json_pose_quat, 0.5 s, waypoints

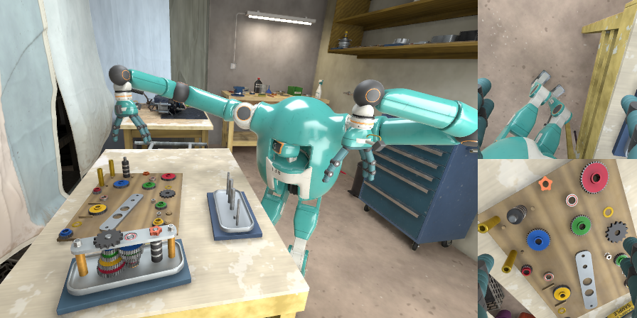R 442 -558 198, 0 12 -99, -20 97 12, 126, tips 0 -75 146, 12 74 147, -12 74 147. L 358 231 218, 0 0 -100, 69 -73 0, 126, tips 0 75 145, 12 -74 147, -12 -74 147. Base. Camera 1106 220 503, -85 -39 -36, -44 89 7
{"right": {"position": [0.442, -0.558, 0.198], "rotation": [0.007, -0.100, 0.993, 0.062], "gripper": 0.126, "thumb": [0.000, -0.075, 0.146], "index": [0.012, 0.074, 0.147], "middle": [-0.012, 0.074, 0.147]}, "left": {"position": [0.358, 0.231, 0.218], "rotation": [0.002, -0.929, -0.369, -0.001], "gripper": 0.126, "thumb": [0.000, 0.075, 0.145], "index": [0.012, -0.074, 0.147], "middle": [-0.012, -0.074, 0.147]}, "base": [0.000, 0.000, 0.000]}

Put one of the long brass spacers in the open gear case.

{"right": {"position": [0.455, -0.618, 0.196], "rotation": [0.007, -0.157, 0.987, 0.033]}}
